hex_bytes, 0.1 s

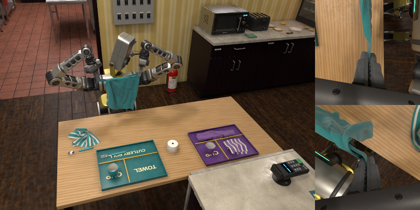R -360 835 1433, 26 97 -1, -47 12 -87, 2. L -90 835 1517, -20 96 -17, -3 17 99, 2. Base. Camera 1178, 2 58 81, 100 -4 0

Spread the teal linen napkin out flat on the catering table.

7F47FE8057EB7ED715F9480180180080B7F27E7F94800800800
